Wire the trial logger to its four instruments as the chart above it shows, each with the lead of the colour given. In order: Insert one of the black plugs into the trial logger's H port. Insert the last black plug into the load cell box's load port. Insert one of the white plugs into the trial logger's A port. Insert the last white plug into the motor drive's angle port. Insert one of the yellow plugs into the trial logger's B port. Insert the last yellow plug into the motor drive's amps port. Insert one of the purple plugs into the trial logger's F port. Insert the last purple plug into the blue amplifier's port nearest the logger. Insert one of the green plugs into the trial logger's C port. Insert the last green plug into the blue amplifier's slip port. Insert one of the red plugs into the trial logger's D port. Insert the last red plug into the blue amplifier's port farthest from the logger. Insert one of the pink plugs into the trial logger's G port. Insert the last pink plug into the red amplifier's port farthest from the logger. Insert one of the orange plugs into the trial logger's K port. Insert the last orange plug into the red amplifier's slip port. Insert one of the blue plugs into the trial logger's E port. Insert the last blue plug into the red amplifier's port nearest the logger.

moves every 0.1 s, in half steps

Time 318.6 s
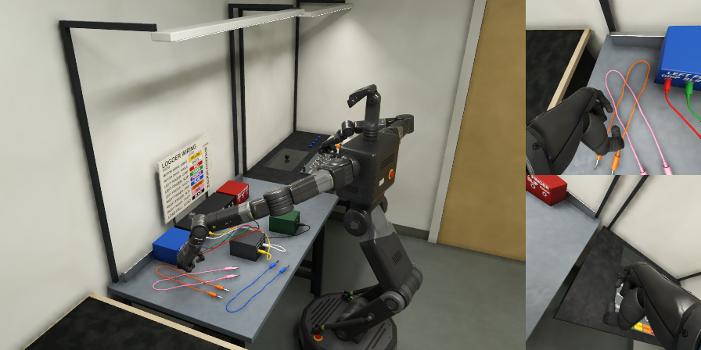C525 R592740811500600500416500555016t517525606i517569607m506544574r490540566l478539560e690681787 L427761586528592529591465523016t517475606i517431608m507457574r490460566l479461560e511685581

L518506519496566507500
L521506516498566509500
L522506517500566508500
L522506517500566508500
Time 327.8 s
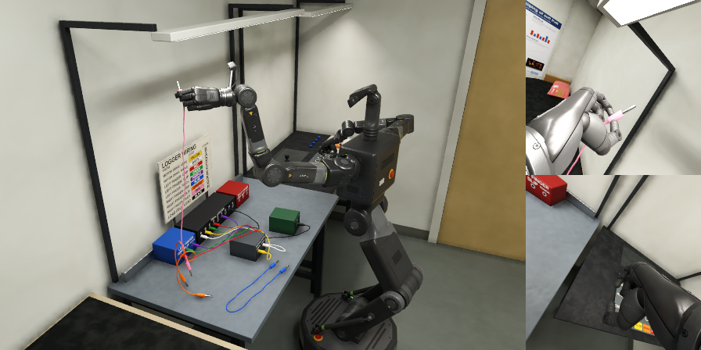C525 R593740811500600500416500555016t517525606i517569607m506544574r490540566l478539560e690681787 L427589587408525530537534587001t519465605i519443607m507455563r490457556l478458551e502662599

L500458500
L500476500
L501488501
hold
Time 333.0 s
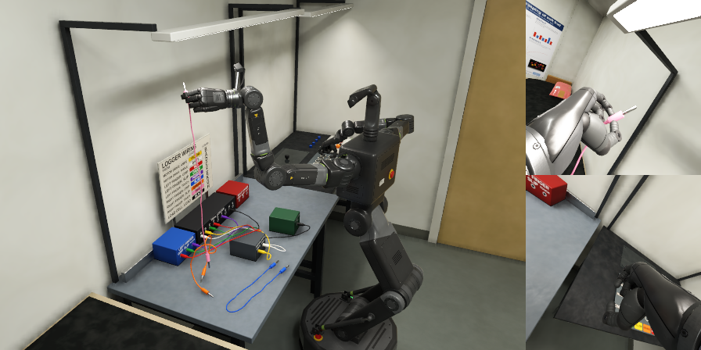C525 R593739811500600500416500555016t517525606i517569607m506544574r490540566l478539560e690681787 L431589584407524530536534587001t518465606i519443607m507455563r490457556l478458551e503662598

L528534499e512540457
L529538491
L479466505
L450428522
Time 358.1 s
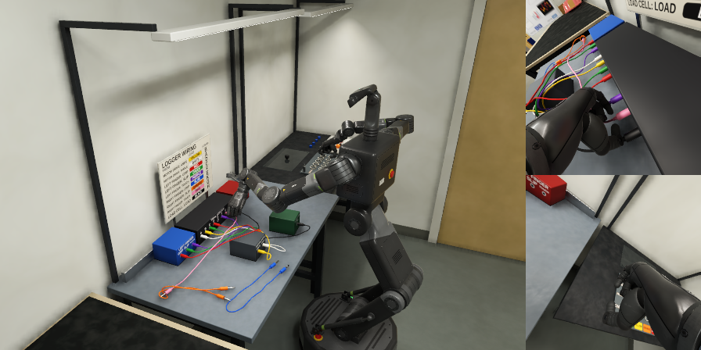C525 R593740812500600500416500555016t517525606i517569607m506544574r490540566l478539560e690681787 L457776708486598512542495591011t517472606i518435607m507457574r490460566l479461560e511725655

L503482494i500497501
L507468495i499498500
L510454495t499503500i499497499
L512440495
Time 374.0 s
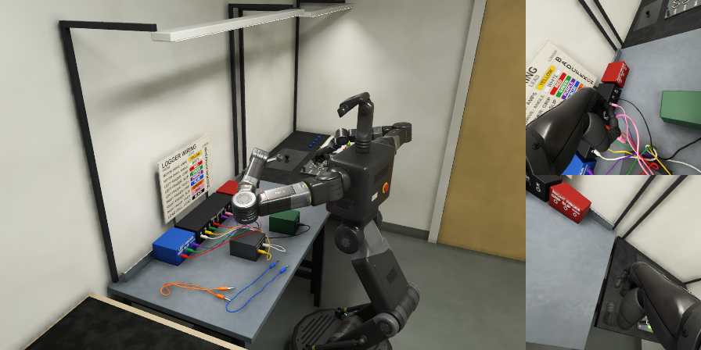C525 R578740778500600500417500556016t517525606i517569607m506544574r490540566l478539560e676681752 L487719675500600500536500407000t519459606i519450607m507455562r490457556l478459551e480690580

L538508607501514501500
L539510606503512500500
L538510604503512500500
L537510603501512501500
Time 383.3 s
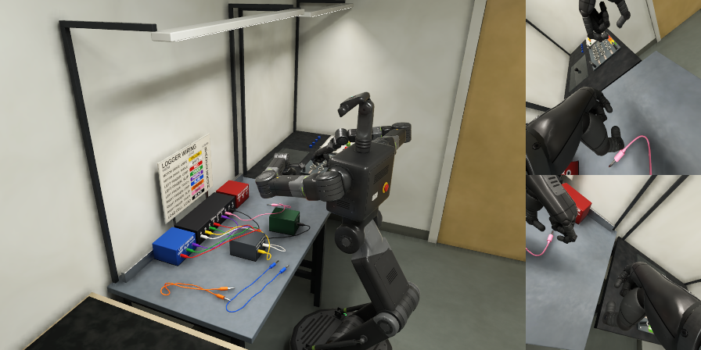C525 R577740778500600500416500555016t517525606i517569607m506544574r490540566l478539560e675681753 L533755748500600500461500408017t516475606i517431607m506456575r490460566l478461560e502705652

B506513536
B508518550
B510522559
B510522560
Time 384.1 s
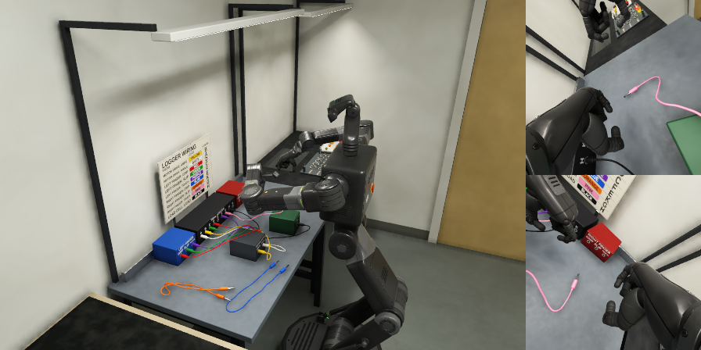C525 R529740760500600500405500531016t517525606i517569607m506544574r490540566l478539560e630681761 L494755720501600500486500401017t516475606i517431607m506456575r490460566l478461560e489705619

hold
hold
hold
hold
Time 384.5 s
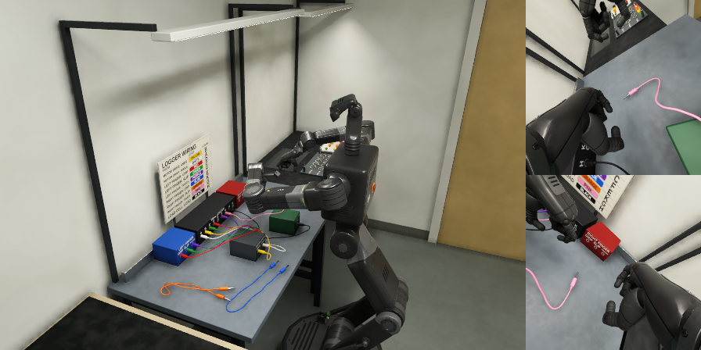C525 R530740761500600500405500532016t517525606i517569607m506544574r490540566l478539560e630681761 L496755721500600500485500401017t516475606i517431607m506456575r490460566l478461560e490705619

hold
hold
hold
hold
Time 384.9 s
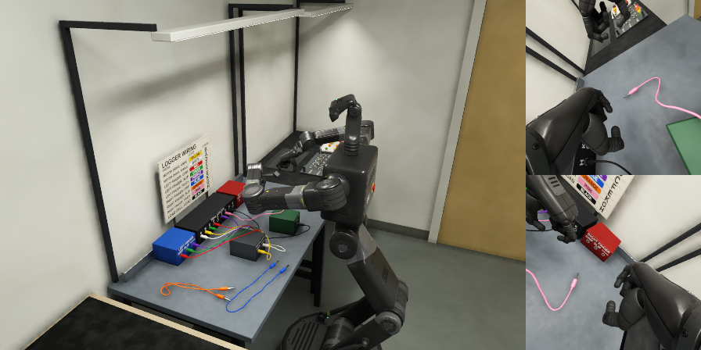C525 R530740760500600500405500532016t517525606i517569607m506544574r490540566l478539560e630681761 L495755720500600500485500401017t516475606i517431607m506456575r490460566l478461560e489705619

hold
hold
R498502493499506501500 L492496485500496500500
R497510492496516502500 L483494471501492499500
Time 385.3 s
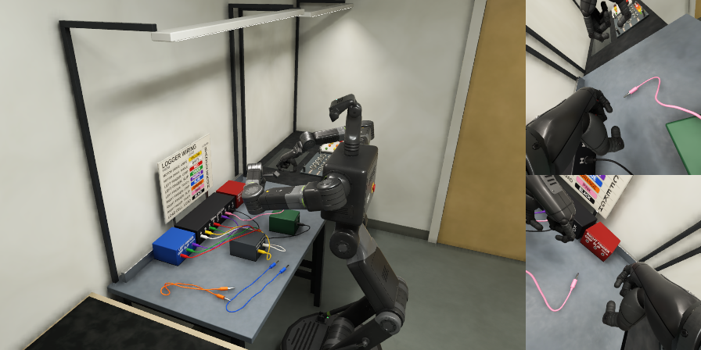C525 R529740760499600499406500535016t517525606i517569607m506544574r490540566l478539560e630681762 L494755719500600500487500401017t516475606i517431607m506456575r490460566l478461560e489705618

R494522486494528503500 L466494451501486496500
R489532482493540505500 L453492433501480496500
R488542478490552505500 L437490414500474494500
R486550477489560506500 L428488400501470493500e471496401
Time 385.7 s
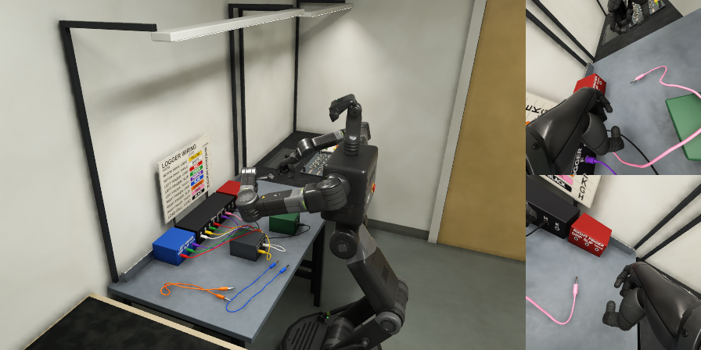C525 R527747757496600495418500557016t517525606i517569607m506544574r490540566l478539560e625683763 L486754707503600501500501400017t516475606i517431607m506456575r490460566l478461560e484705604

R485552475491564510500 L427488396502468491500e476494395
R485552475492566512500 L425488395504466493500e483494396
R486552474491566513500 L426488393503466494500
R486554474492566515500 L426488393501468493500
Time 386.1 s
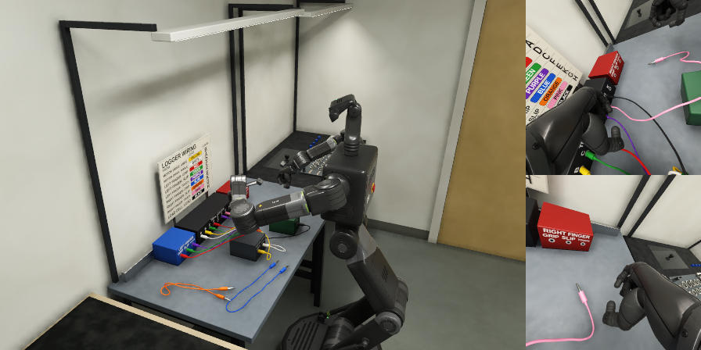C525 R524758752485599492451500587016t517525606i517569607m506544574r490540566l478539560e614691765 L470752686507600504523503403017t516475606i517431607m506456575r490460566l478461560e480704582

R486552474495564514500 L428488395501468493500
R486552474498564514500 L429486393503468494500
R486546477499558513500e429552487 L441480393503470494500e512482409
R488538478499550510500 L453472391498472496500e515474411
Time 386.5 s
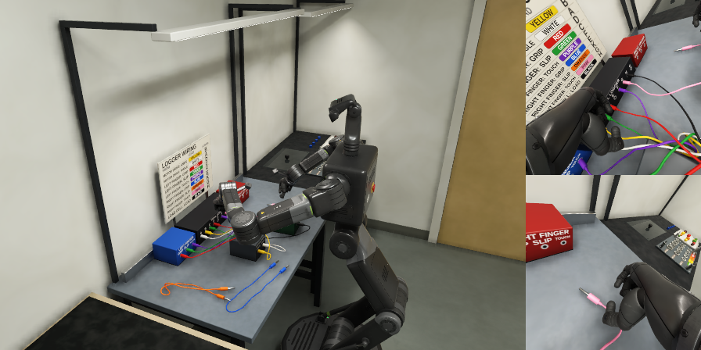C525 R520770748472596499497500600016t517525606i517569608m506544574r490540566l478539560e600702763 L455748662511599508547503412017t516475606i517431607m506456575r490460566l478461560e482703563

R491526483500536508500 L473466390496474499500e520470413
R497518489500524506500 L493466386493474502500
R500506494 L509468382490476505500
L519474383490476508500
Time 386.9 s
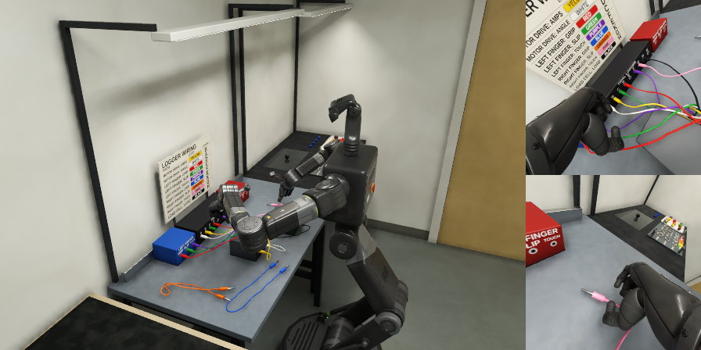C525 R519773746469595504512500599016t517525606i517569608m506544574r490540566l478539560e593707761 L454742638507600505562500422017t516475606i517431607m506456575r490460566l478461560e488697544

L521482393492478509500
R500498500500500500500 L519490407492480509500
L512494433493484507500
L509496457494490503500
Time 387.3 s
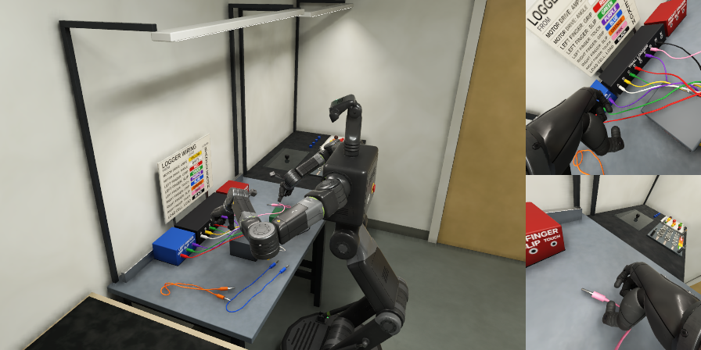C525 R519773746469595504512500599016t517525606i517569607m506544574r490540566l478539560e593707761 L457740621500600501572501431017t516475606i517431607m506456575r490460566l478461560e497693529

L505498480496496502500
L503498494
hold
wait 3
R503500503 L501498501
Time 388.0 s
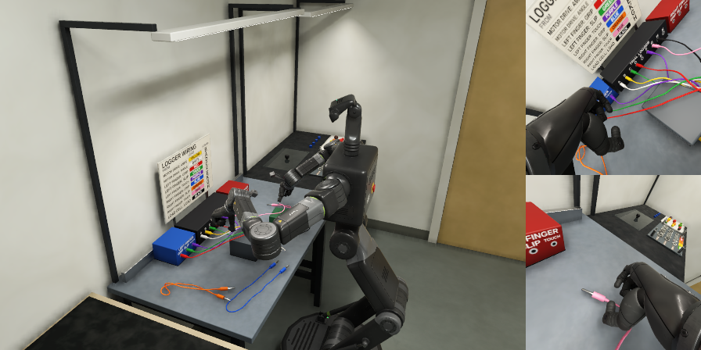C525 R519773746469595504512500599016t517525606i517569608m506544574r490540566l478539560e593707761 L457740619500600500573500431017t516475606i517431607m506456575r490460566l478461560e498692527

hold
hold
L500498500
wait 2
R496504502
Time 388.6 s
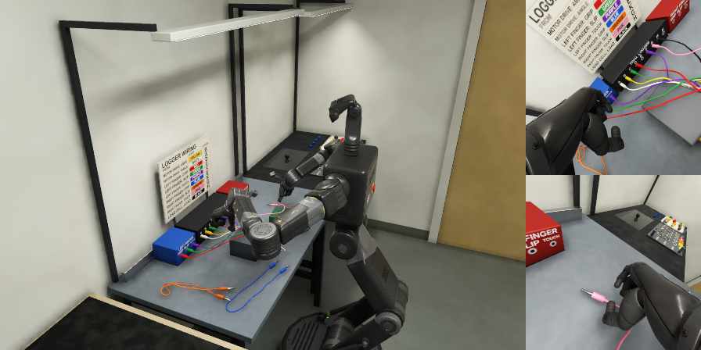C525 R519773746469595504512500599016t517525606i517569608m506544574r490540566l478539560e593707761 L457740620500600500573500431017t516475606i517431607m506456575r490460566l478461560e498692527

R490512502
R482522502
R479530503500498500500
R479534503
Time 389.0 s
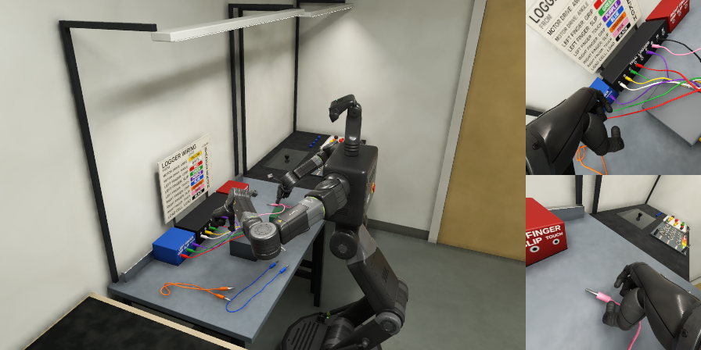C525 R516776747469595504512500599016t517525606i517569608m506544574r490540566l478539560e591710760 L457740620500600500573500431017t516475606i517431607m506456575r490460566l478461560e498692527

R483534501
R490530502
R497526500t500503500i500497500
R501518501t500504499i500496499m500500499r500500499
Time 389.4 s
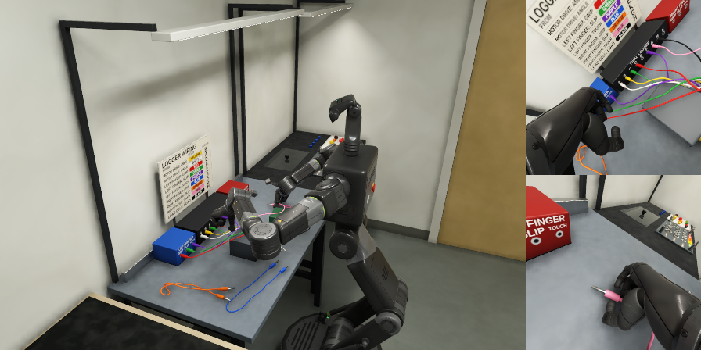C525 R513784747470595504511500599016t517525606i517568608m506544574r490540566l478539560e588713758 L457740620500600500573500431017t516475606i517431607m506456575r490460566l478461560e498692527

R501510501t500502500i500498500m500499500r501500500
R500504500t501504499i501496499m500500499r500500499l501500499
Rt501509497i502491497m500500497r500500497l501500497
Rt500499500i500499500m500501500r499500500l501500500
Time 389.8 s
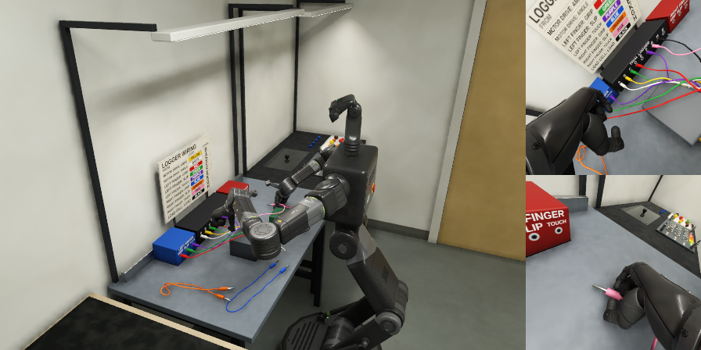C525 R513786747469595504511500599007t518531605i518563606m506543573r490540565l479539558e588714758 L457740620500600500573500431017t516475606i517431607m506456575r490460566l478461560e498692527

Rt500498501i500500501m500500502r500500501l500500501
Rt500499501i500499501m500500502
Rt501511496i502488495m500500498r500500499l500500499
Rt502520490i504481489m500500497r500500497l501500497
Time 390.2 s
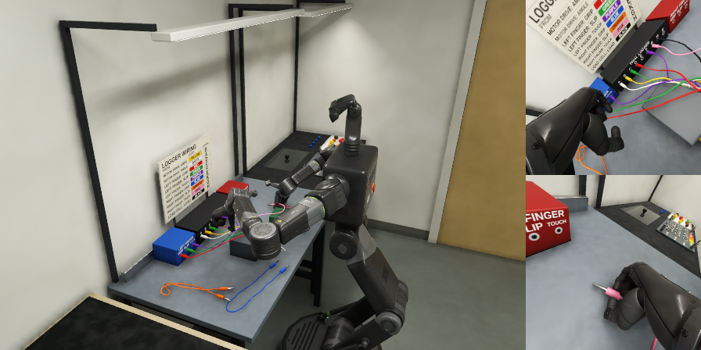C525 R513786747469595504511500599003t518533605i519559606m506544573r490540565l479539559e588714758 L457740620500600500573500431017t516475606i517431607m506456575r490460566l478461560e498692527

Rt503521488i504481488m500500497
Rt503520489i504481489m500500497r500500497l501500497
Rm500500497r500500497
Rt502519489i504480488m500500497l500500498
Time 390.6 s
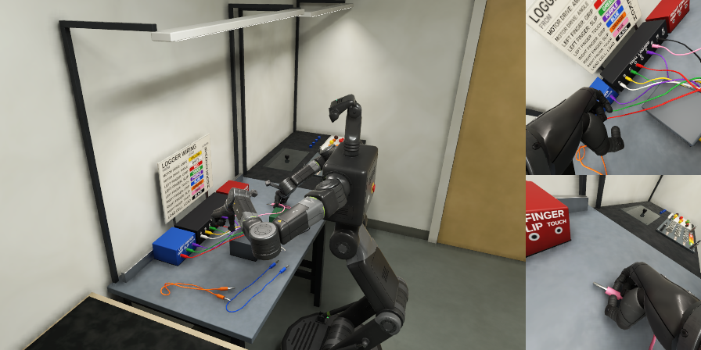C525 R513786747469595504511500599000t518536605i519558606m506544570r490540562l479539556e588714758 L457740620500600500573500431017t516475606i517431607m506456575r490460566l478461560e498692527

Rt502519488i505480486m500500497r500500497l500500498
Rm500500497l500501498
hold
Rm500500497r500501498l500501498
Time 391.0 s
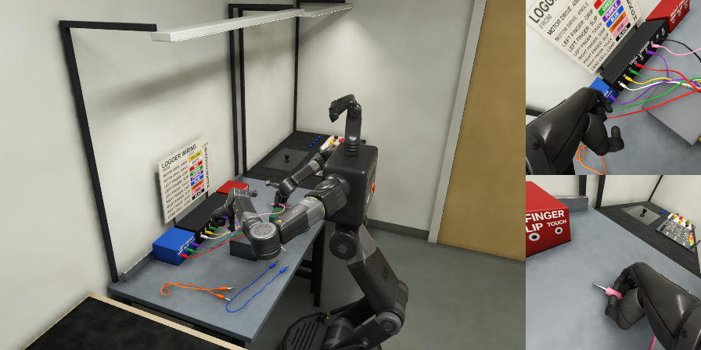C525 R513786747469595504511500599000t518536605i518558607m506544565r490540559l479540553e588714758 L457740620500600500573500431017t516475606i517431607m506456575r490460566l478461560e498692527

R503496500
R503490500
R497476503500502500500m500501499r500501499l500501499e496486504
R489462506500506500500e489482506
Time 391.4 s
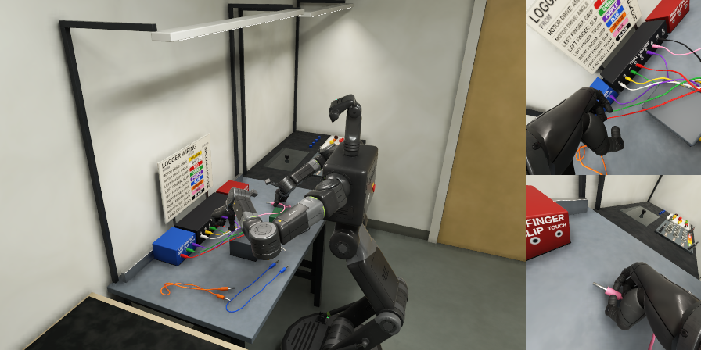C525 R513784747470595504511500599000t518536605i518558607m506544563r490541557l478541551e588713758 L457740620500600500573500431017t516475606i517431607m506456575r490460566l478461560e498692527

R474452517500514500500
R455452526500524500500r499501499
R437462537500532500500
R427482542500536500500
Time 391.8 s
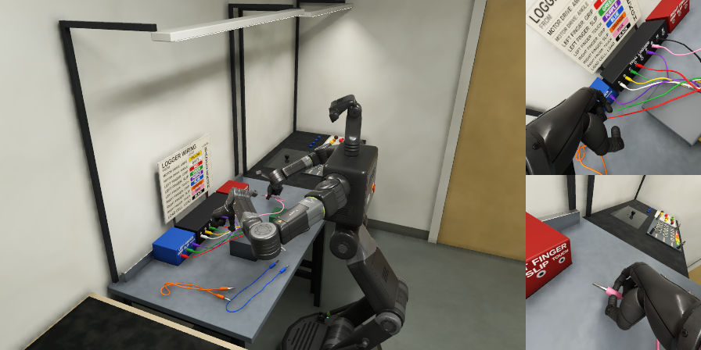C525 R502775754471595509529500596000t518536605i518558607m506545563r490542556l478541551e580711757 L457740620500600500573500431017t516475606i517431607m506456575r490460566l478461560e498692527

R430498539500530500500e428506470
R443510530500520500500
R461512522501510501500
R478510512501504501500
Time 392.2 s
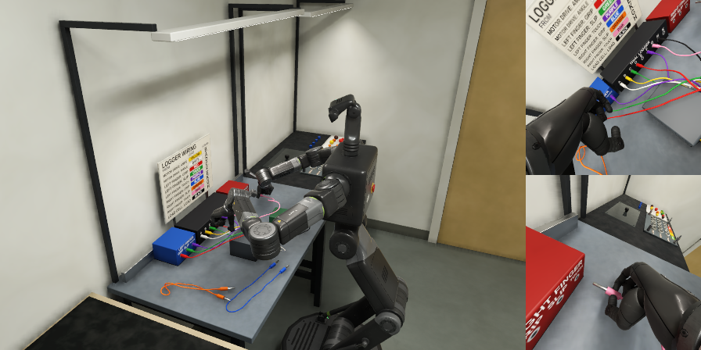C525 R492777760472595513542500591000t518536605i518558607m506545563r490542556l478541551e568713751 L457740620500600500573500431017t516475606i517431607m506456575r490460566l478461560e498692527

R489504506
R497500503
hold
hold
R493498505499500499500
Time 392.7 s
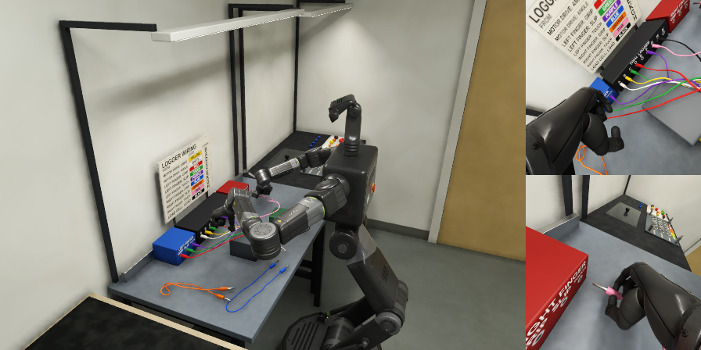C525 R490777760472595513542500591000t518536605i518558607m506545563r490542556l478541551e567713750 L457740620500600500573500431017t516475606i517431607m506456575r490460566l478461560e498692527

R485500508498498496500
R479498508498496496500
R481498507
R483496507499498499500
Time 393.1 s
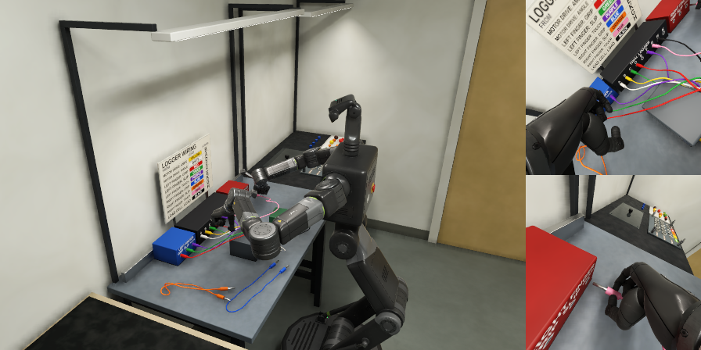C525 R487778762474596511540500592000t518536605i518558607m506545563r490542556l478541551e564713749 L457740620500600500573500431017t516475606i517431607m506456575r490460566l478461560e498692527

R486498506
R488498508
R489498506
R493498505
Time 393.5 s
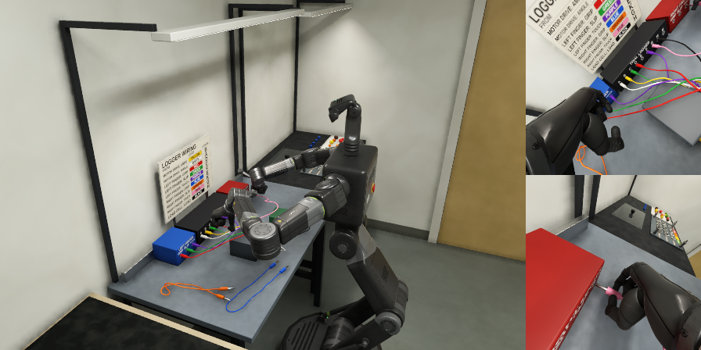C525 R484778763475596511540500592000t518536605i518558607m506545563r490542556l478541551e561713747 L457740620500600500573500431017t516475606i517431607m506456575r490460566l478461560e498692527

hold
hold
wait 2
Rt501518489i505480485r500501500
R503498500
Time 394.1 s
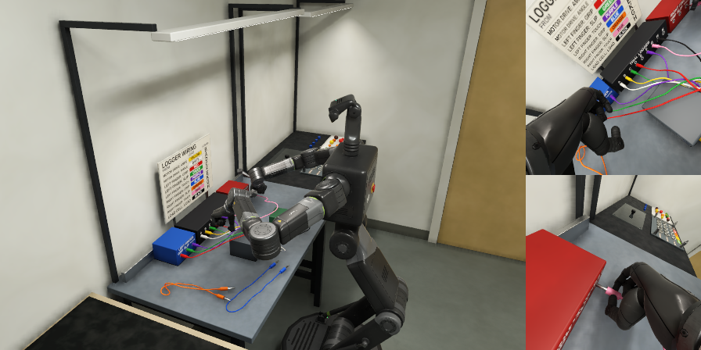C525 R483778763475596511540500592000t518536605i518558607m506545563r490542556l478541551e561713747 L457740620500600500573500431017t516475606i517431607m506456575r490460566l478461560e498692527

hold
hold
R499498501
R496496504
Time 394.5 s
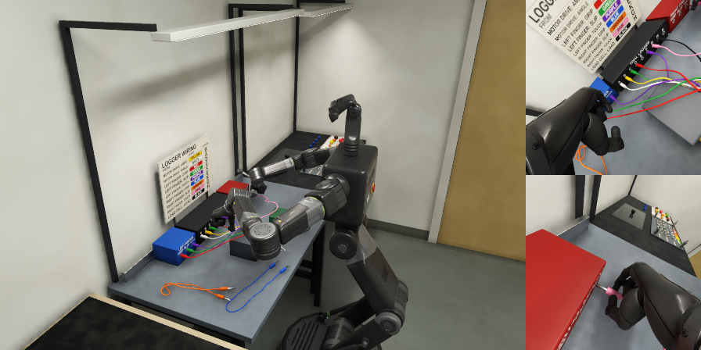C525 R483778763475596511540500592000t518536605i518558607m506545563r490543556l478541551e561713747 L457740620500600500573500431017t516475606i517431607m506456575r490460566l478461560e498692527

R489496506
R485496508
R479496508
R475496510
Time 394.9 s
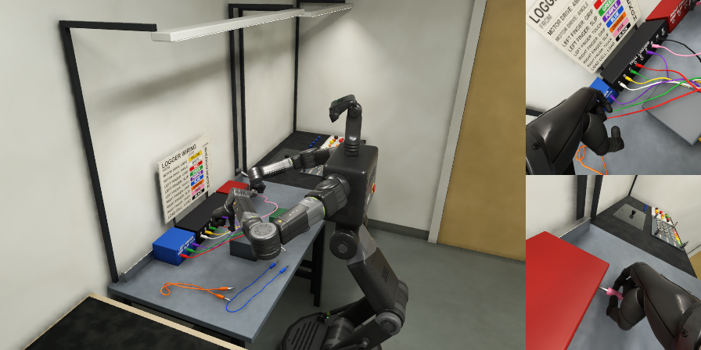C525 R481777765475596511540500592000t516536605i518558607m506545563r490543556l478541551e559713745 L457740620500600500572500431017t516475606i517431607m506456575r490460566l478461560e498692527

R474496511
R472496513
R468496514
R467496516t506519488i505481486
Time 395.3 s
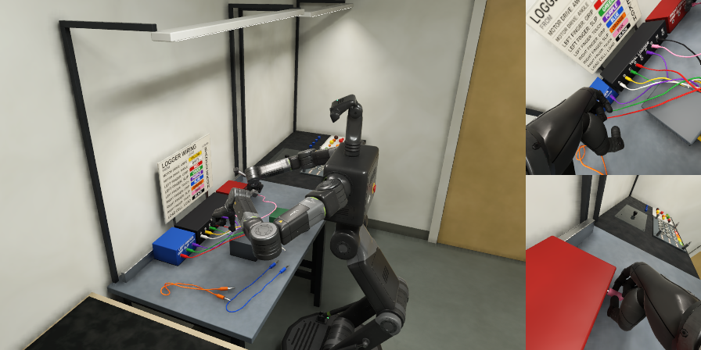C525 R478777766475596511540500592000t514536604i518558607m506545563r490543556l478541551e555713743 L458740619500600500573500431017t516475606i517431607m506456575r490460566l478461560e498692527

R468496514
R470494513e474488484
R472494513
hold
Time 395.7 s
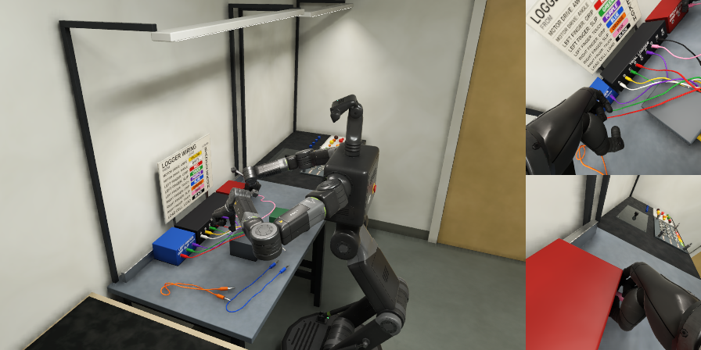C525 R475777767475596511541500591000t513536604i518558607m506545563r490543556l478541551e552712741 L458739619500600500572500431017t516475606i517431607m506456575r490460566l478461560e498692527

hold
R493496505
R507496498
R510496498
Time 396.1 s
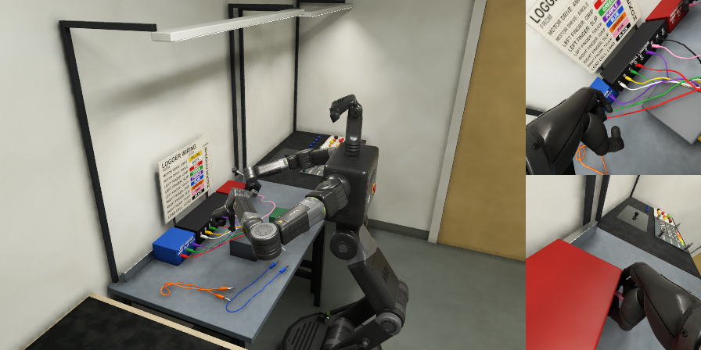C525 R476777767474596511540500592000t515536604i518558607m506545563r490543556l478541551e554712742 L457740619500600500573500431017t516475606i517431607m506456575r490460566l478461560e498692527

hold
hold
hold
Rt502510495i502489494
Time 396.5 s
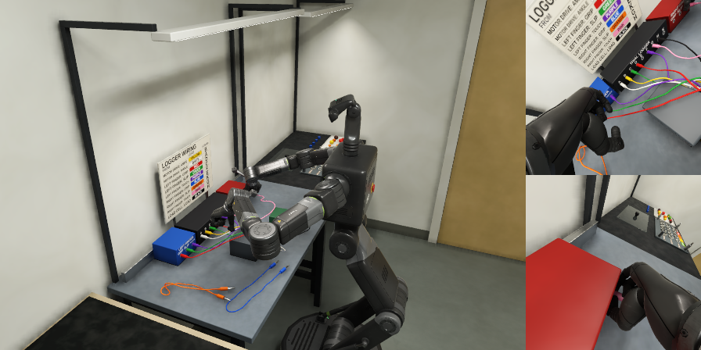C525 R476777767475596511540500592000t516536604i518558607m506545563r490543556l478541551e554712743 L457740620500600500573500431017t516475606i517431607m506456575r490460566l478461560e498692527

Rt499500500i500499500
Rt500499500i500501500
Rt500498500
Rt500498499i500501499
Rt500497499i500502499
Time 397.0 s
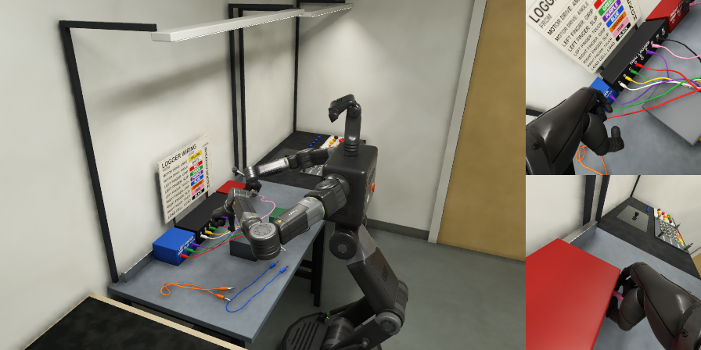C525 R476777767475596511540500592004t515534605i518560608m506545563r490543556l478541551e555712743 L457740620500600500573500431017t516475606i517431607m506456575r490460566l478461560e498692527

Rt500494500i499506499m500499504r500499502l500500502
Rt501494501i499505500m500498507r500498506l500499503
Rt502497502m500499509r500499505l501498506
Ri500501501
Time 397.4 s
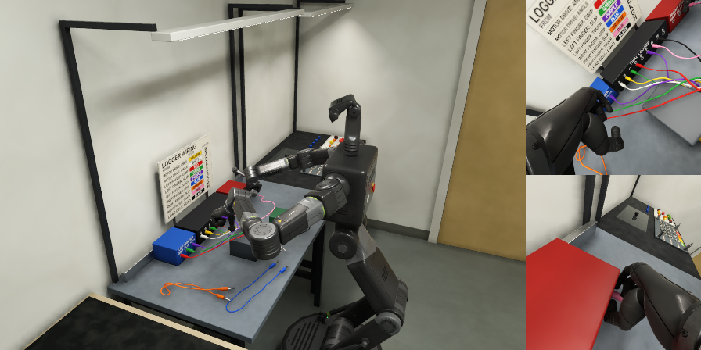C525 R476777767475596511540500592012t516527606i518565607m506543569r490541561l478540554e555712743 L457740620500600500573500431017t516475606i517431607m506456575r490460566l478461560e498692527

R503494500m500501504r500500502l500500503
R504486498r500500502l500500502
R507472498m500500502r500500502l500500502
R508458497r500500502l501499502
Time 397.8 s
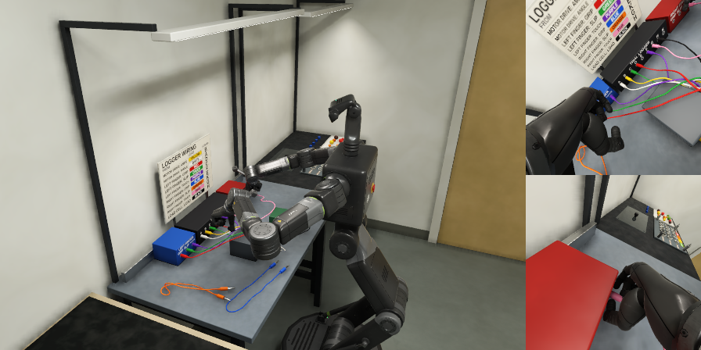C525 R477775766475596511540500592012t517528606i518566608m506544573r490541563l478540558e556711744 L457740620500600500573500431017t516475606i517431607m506456575r490460566l478461560e498692527

R514444496t500497500i500503500
R517432493r500499501
R517430493r500499501e514468523
R514436494
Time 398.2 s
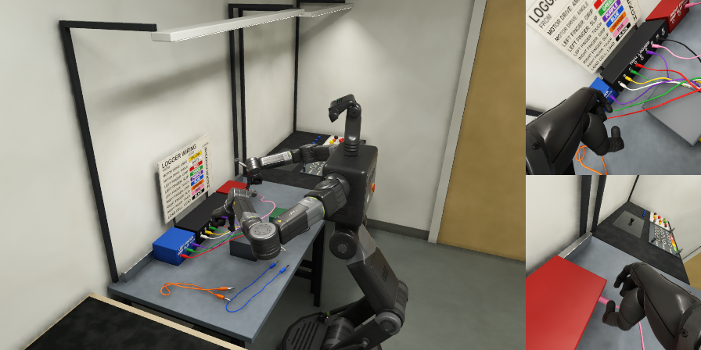C525 R479762765474596511540500592016t517525606i518569608m506543574r490541565l479539559e559706749 L457740620500600500573500431017t516475606i517431607m506456575r490460566l478461560e498692527

R512452495r500500501
R510466498r500500501
R507480498
R503490500
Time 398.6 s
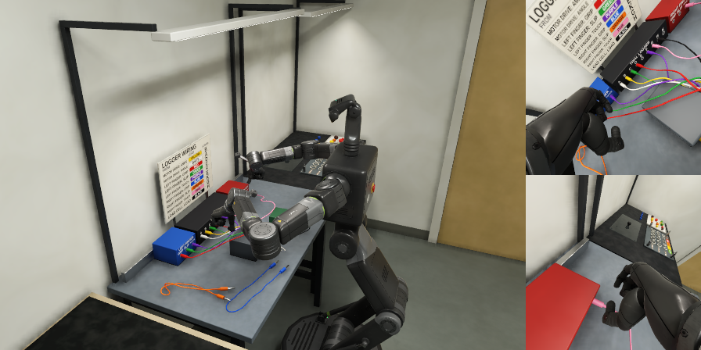C525 R481755765474596511540500592016t517525606i518569608m506543574r490540566l479539559e560703751 L457740620500600500573500431017t516475606i517431607m506456575r490460566l478461560e498692527

hold
hold
hold
B501502503
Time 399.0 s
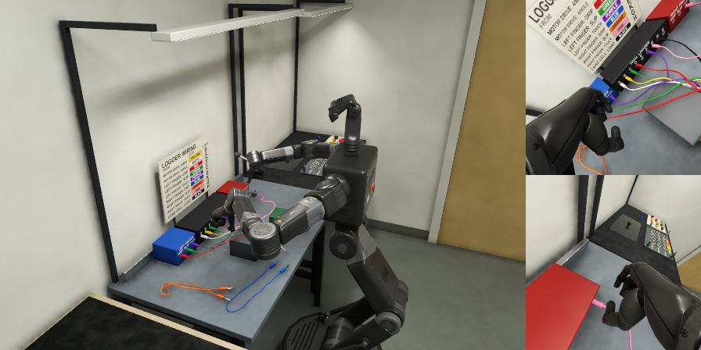C525 R481755765475596511540500592016t517525606i518569608m506543574r490540566l479539559e560703751 L457740620500600500573500431017t516475606i517431607m506456575r490460566l478461560e498692527

B502508514
B504518528
B506527542
B508534554
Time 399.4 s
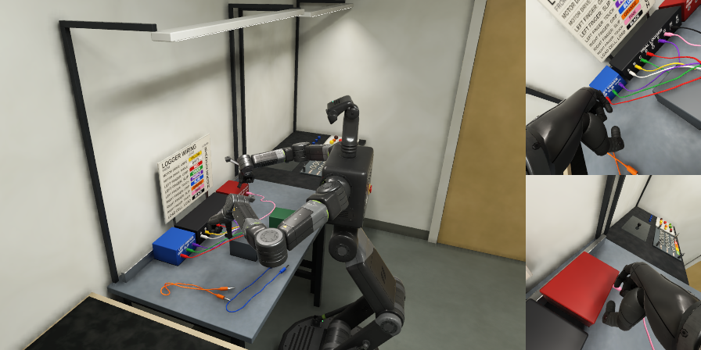C525 R464755748473596508530501595016t517525606i518569608m506543574r490540566l479539559e547703743 L454740601500600499579500439017t516475606i517431607m506456575r490460566l478461560e502692516

B509540564
B509544569
B509546572
B509546572
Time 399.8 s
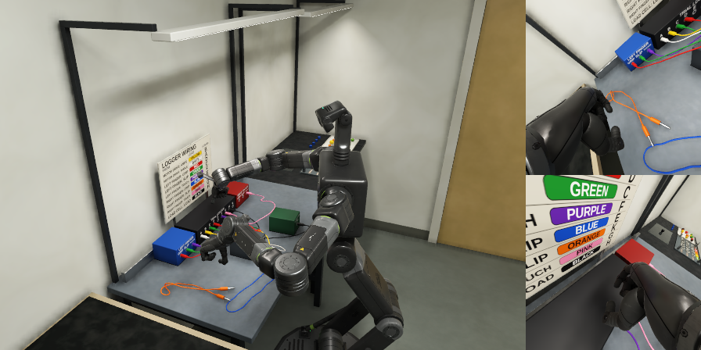C525 R431755703473596503510500600016t517525606i518569608m506543574r490540566l479539559e515703718 L452740557500600500590500456017t516475606i517431607m506456575r490460566l478461560e517692486

B509544570
B508539562
B508533553
B506526542
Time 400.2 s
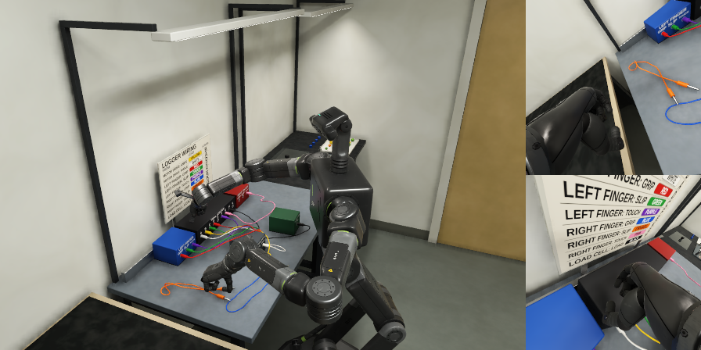C525 R412754660473596498492500600016t517525606i518569608m506543574r490540566l479539559e490703688 L459740521500600500596500473017t516475606i517431607m506456575r490460566l478461560e537692461

B504517528
B502508512
hold
hold
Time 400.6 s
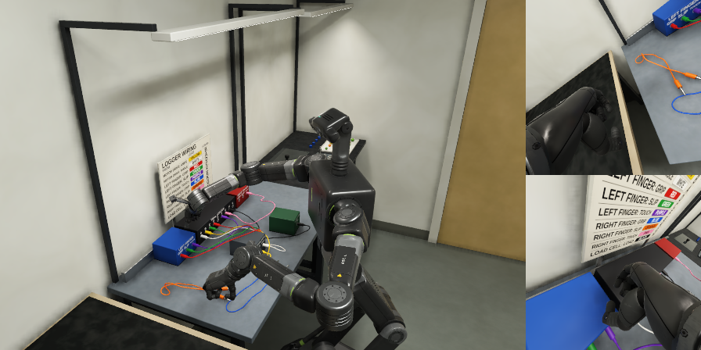C525 R409755652473596497489500599016t517525606i518569608m506543574r490540566l479539559e485703680 L461740515500600500597500476017t516475606i517431607m506456575r490460566l478461560e542692455

R501498501
hold
hold
hold
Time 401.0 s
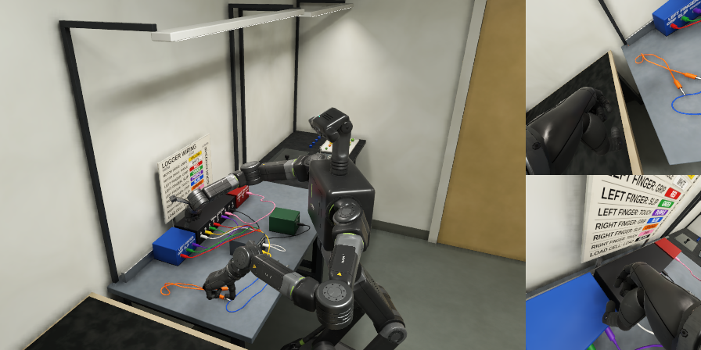C525 R409755652473596497488500599016t517525606i518569608m506543574r490540566l479539559e485703680 L461740514500600500597500477017t516475606i517431607m506456575r490460566l478461560e543692455

L501498501
hold
hold
hold
